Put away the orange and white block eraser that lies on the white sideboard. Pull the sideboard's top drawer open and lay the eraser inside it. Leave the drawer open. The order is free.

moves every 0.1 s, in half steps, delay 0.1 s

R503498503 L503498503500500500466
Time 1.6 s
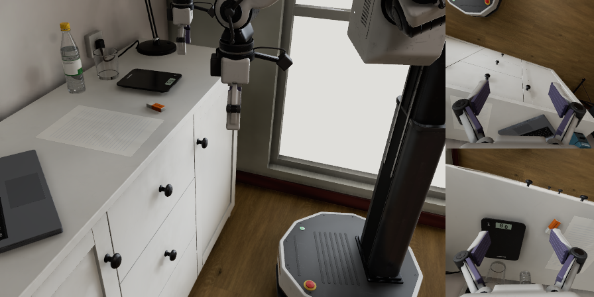C532 R473604571500600500493500400096e541508579 L508592437500600500493500400096e570491421

L502502504
L498510509502502501500
L492522519
L487536528502504504500
L479554540504506508500
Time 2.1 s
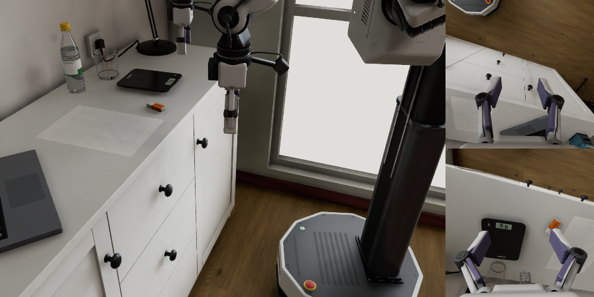C532 R473604571500600500493500400096e541508579 L505597440499600501491501400062e565492425

L473568548505508510500
L469576552507508511500
L467580554507508514500
L469582555505508515500
L468582557504508517500
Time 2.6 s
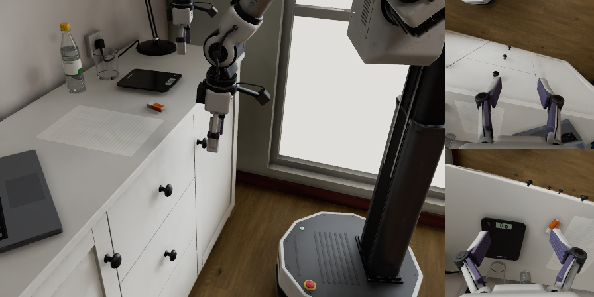C532 R473604571500600500493500400096e541508579 L496618454490599506483504401062e545498439

L466582558504510520500
L468582557505510522500
L466582555506510524500
L466582555505510525500
L469582555506508526500
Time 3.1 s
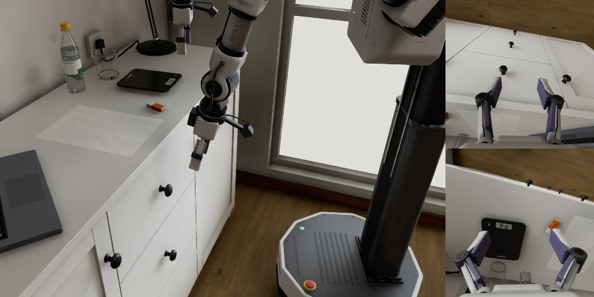C532 R473604571500600500493500400096e541508579 L486642469473596511474504404062e528515458

L471580556507508529500
L469578555507508529500
L467578554507508529500
L471568549507508529500
L479556543505506528500
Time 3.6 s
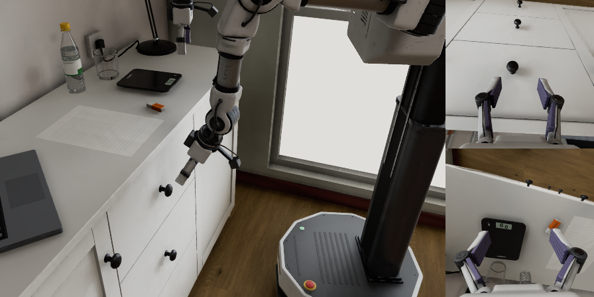C532 R473604571500600500493500400096e541508579 L478661482454587518467502406062e520534469

L486540532505504522500
L492524522504502514500
L495510512
L500502506502500504500
L502498501500500503500
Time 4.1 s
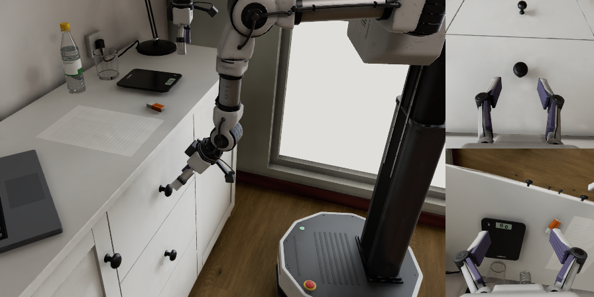C532 R473604571500600500493500400096e541508579 L474670488443579522464500407062e518549476

hold
hold
L500500503
L496506505
L489516507
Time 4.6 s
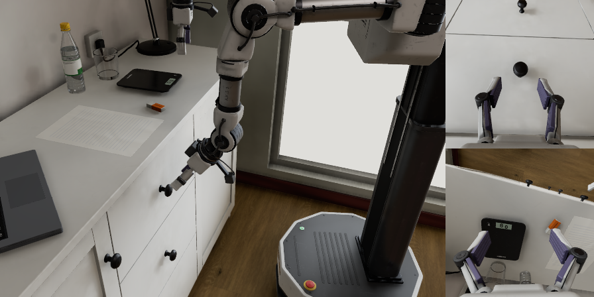C532 R473604571500600500493500400096e541508579 L474670488442579522464500407062e518549476

L482526509
L477532509
L475534511
L475532511
L479528509
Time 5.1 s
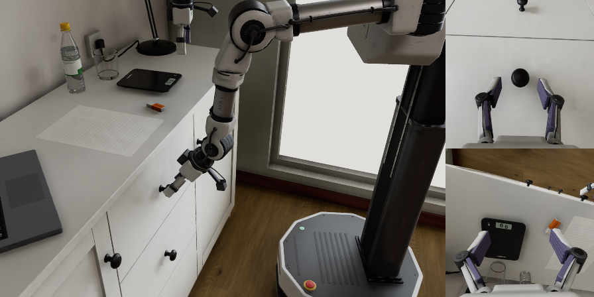C532 R473604571500600500493500400096e541508579 L467680490443579522464500407062e519560479

L485522508
L492516506
L495506503
hold
hold
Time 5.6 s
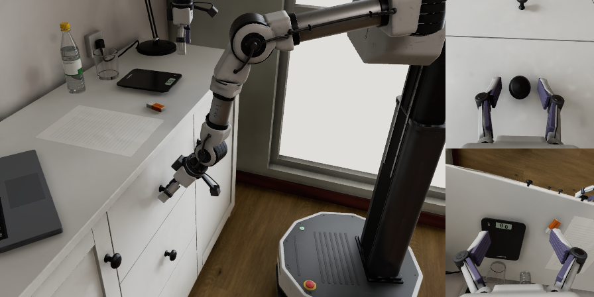C532 R473604571500600500493500400096e541508579 L464684491443579522464500407062e520565480

L503496503500498500460
L503498503500498500460
L503498503499500502460
L503498503499500502460
L502496504500502500490
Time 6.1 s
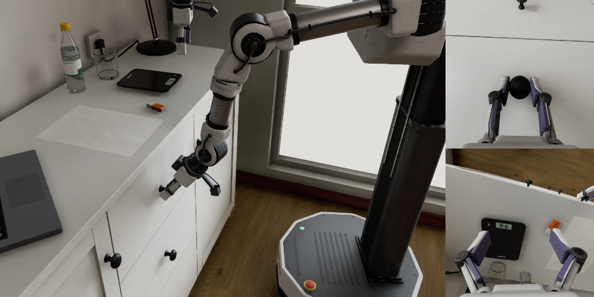C532 R473604571500600500493500400096e541508579 L464684491442579521465500406035e520565481

L503496503500502500490
L503496503500500500490
L506496502
L511496499
L522496495
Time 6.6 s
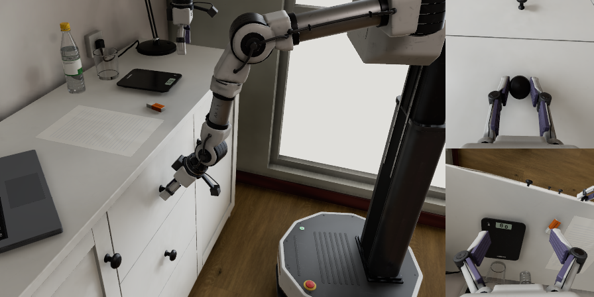C532 R473604571500600500493500400096e541508579 L465684491442579521465500406035e520565481

L535496490
L549496486
L560496482
L572496477
L579496475
